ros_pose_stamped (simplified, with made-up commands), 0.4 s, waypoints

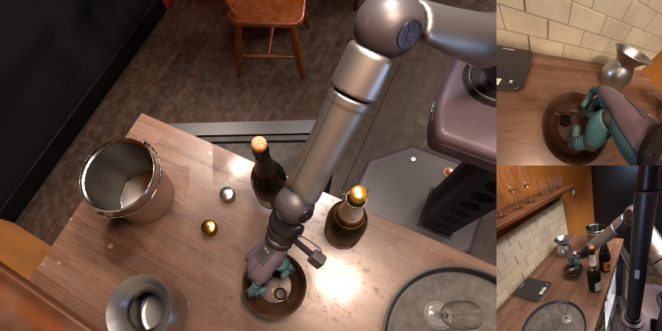R 319 600 974, -26 19 -95, 48 88 4, 24, tips 16 20 106, 16 74 107, 6 43 74, -10 41 65, -21 39 59. Camera 228 628 1855, 29 -27 -92, -88 -46 -14
pose: {position: {x: 0.3194, y: 0.5997, z: 0.9737}, orientation: {x: -0.241, y: -0.957, z: -0.060, w: 0.150}}
gripper: {position: 0.0237}
thumb: {thumb_x: 0.0160, thumb_y: 0.0198, thumb_z: 0.1062}
index: {index_x: 0.0164, index_y: 0.0739, index_z: 0.1072}
middle: {middle_x: 0.0061, middle_y: 0.0432, middle_z: 0.0741}
ring: {ring_x: -0.0097, ring_y: 0.0410, ring_z: 0.0648}
little: {little_x: -0.0213, little_y: 0.0389, little_z: 0.0593}

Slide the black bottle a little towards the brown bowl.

pose: {position: {x: 0.3204, y: 0.5979, z: 1.0097}, orientation: {x: -0.243, y: -0.956, z: -0.061, w: 0.155}}
gripper: {position: 0.0243}
thumb: {thumb_x: 0.0159, thumb_y: 0.0198, thumb_z: 0.1061}
index: {index_x: 0.0161, index_y: 0.0738, index_z: 0.1072}
middle: {middle_x: 0.0061, middle_y: 0.0432, middle_z: 0.0737}
ring: {ring_x: -0.0096, ring_y: 0.0405, ring_z: 0.0662}
little: {little_x: -0.0212, little_y: 0.0386, little_z: 0.0595}
